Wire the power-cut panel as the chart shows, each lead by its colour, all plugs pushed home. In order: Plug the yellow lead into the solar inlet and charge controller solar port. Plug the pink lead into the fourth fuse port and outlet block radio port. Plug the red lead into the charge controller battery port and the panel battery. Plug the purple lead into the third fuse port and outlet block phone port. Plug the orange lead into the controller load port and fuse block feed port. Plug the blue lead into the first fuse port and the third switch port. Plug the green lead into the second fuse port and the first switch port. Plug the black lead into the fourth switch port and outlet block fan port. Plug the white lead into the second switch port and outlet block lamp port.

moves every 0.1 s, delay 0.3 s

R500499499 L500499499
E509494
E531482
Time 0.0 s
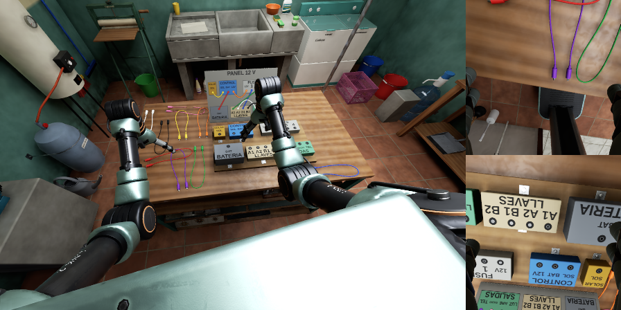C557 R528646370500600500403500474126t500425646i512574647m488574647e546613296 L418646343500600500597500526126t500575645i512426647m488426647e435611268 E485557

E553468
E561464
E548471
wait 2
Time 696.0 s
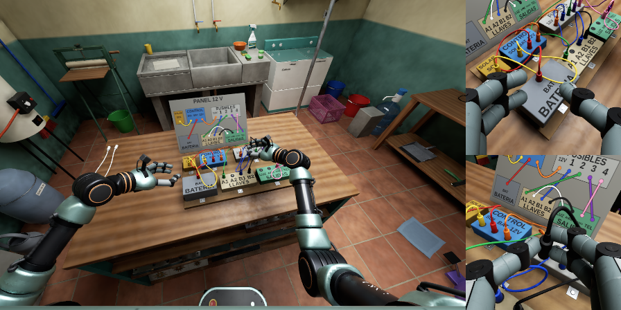C548 R520635383441539571572486568005t500490644i512512646m488512646e554626263 L443625339552558563576500436032t500525646i512476647m488476646e383611231 E500548

hold
R511508505499507500500
R522517511498514500500
R533526513498520500500
R542530510499524500500
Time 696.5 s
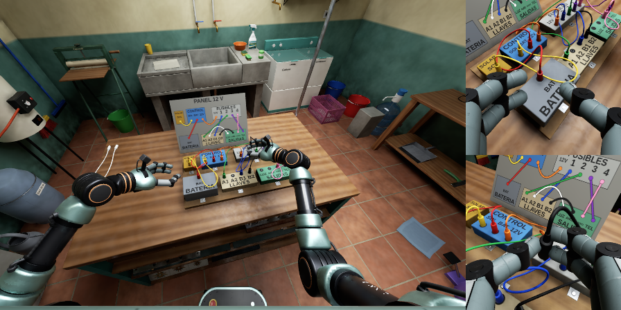C548 R520635383442539571573486567005t500490644i512512646m488512646e554626263 L443626339552558563576500436032t500525646i512476647m488476646e384611231 E500548

R544529494501523500500
R543525479503520499500
R531515471502513499500
R516504473501506500500
R506500484
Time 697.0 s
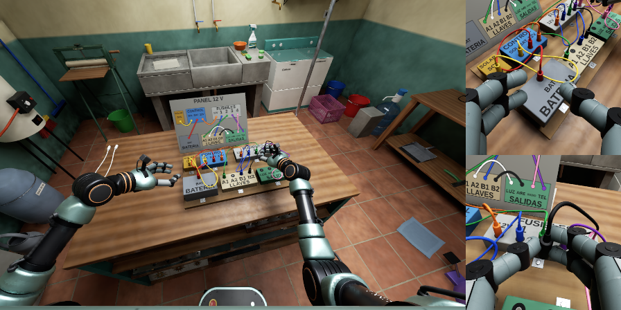C548 R542651384474540588593486534005t500490644i512512646m488512646e557630252 L444626339553558563576500436032t500525646i512476647m488476646e384611230 E500548

hold
hold
hold
hold
hold
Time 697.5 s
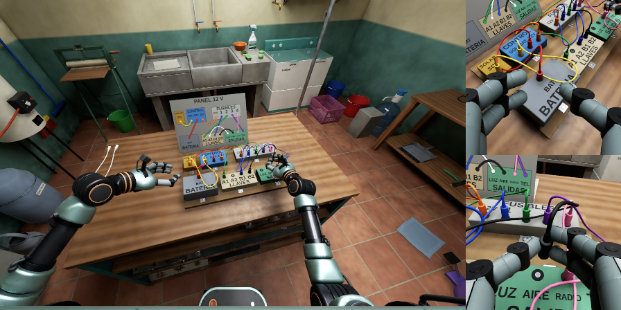C548 R547652378479539590595486529005t500490644i512512646m488512646e559631245 L444626339553558563576500436032t500525646i512476647m488476646e384611231 E500548

R501499498
R501500498
hold
hold
R501499499
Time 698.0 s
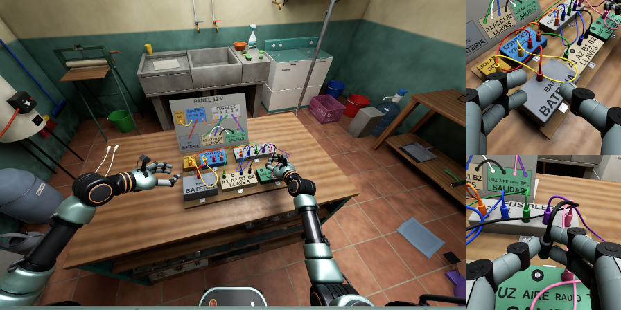C548 R547652377479539590595486529005t500490644i512512646m488512646e559631245 L444625339553558563576500436032t500525646i512476647m488476646e384611231 E500548

hold
R500502499
R499507499499500499500
R499513498
R498518498498500499500
R498518498
R499513499
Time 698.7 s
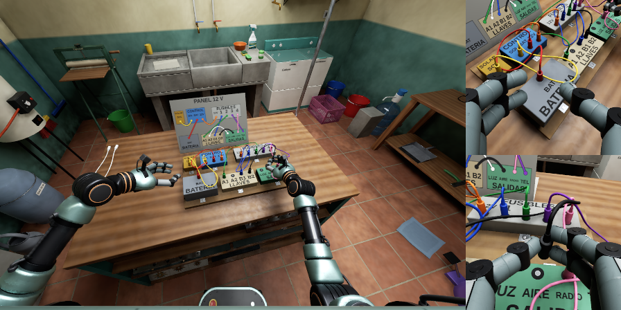C548 R546654377479540589595486529005t500490644i512512646m488512646e558631245 L444626339553558563576500436032t500525646i512476647m488476646e384611231 E500548

R501508499
R501503499
hold
hold
hold
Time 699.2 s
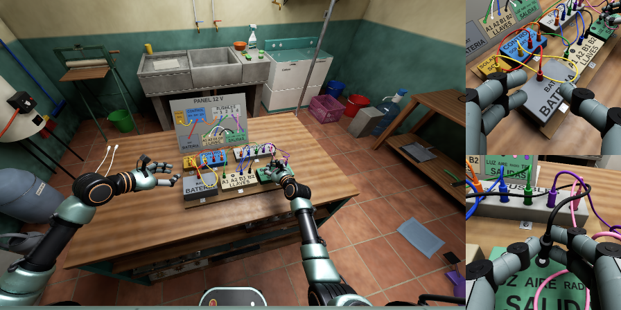C548 R546662377479541589595485529005t500490644i512512646m488512646e558631246 L444626339553558563576500436032t500525646i512476647m488476646e384611231 E500548

hold
R500499500
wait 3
R501501499
R501503499
R501504499499499500500
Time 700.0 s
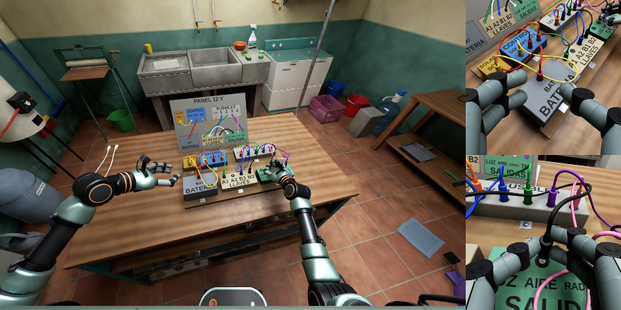C548 R546662377479542589595485529005t500490644i512512646m488512646e557631246 L444626339553558563576500436032t500525646i512476647m488476646e384611231 E500548

R500505499
R500504498
R501499499500500500500
hold
hold
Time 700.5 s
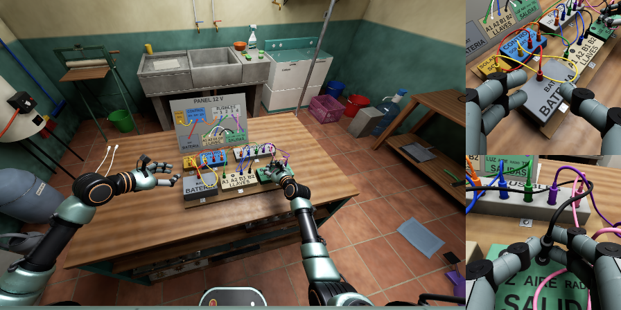C548 R546664378479542588594485530005t500490644i512512646m488512646e558631247 L444626339553558563576500436032t500525646i512476647m488476646e384611231 E500548

R500499499
hold
hold
R500491499
R500482499
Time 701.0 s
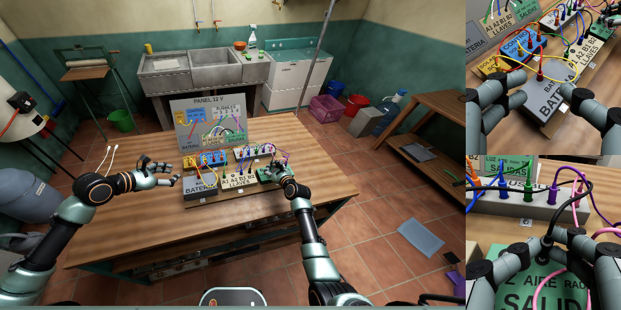C548 R546664377479542588594485530005t500490644i512512646m488512646e558631246 L444626339553558563576500436032t500525646i512476647m488476646e384611231 E500548

R500478499500501500500
R500480498
R500487498
R501495499
hold
